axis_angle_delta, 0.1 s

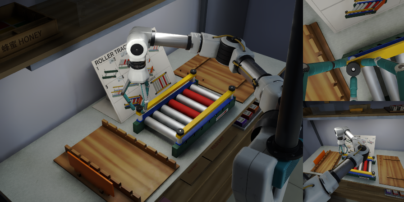R 622 -155 939, -1 0 -100, -80 -60 0, 36, tips 0 -24 200, 22 12 199, -21 12 199. Base. Camera -117 654 1815, 51 -61 -61, -77 -64 -1

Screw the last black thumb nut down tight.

position: -0.1 0.0 0.0; rotation: 0.00 0.00 1.00 38.5; gripper: 3.6; thumb: 0.0 0.0 0.0; index: 0.0 0.0 0.0; middle: 0.0 0.0 0.0
base: 0.0 0.0 0.0
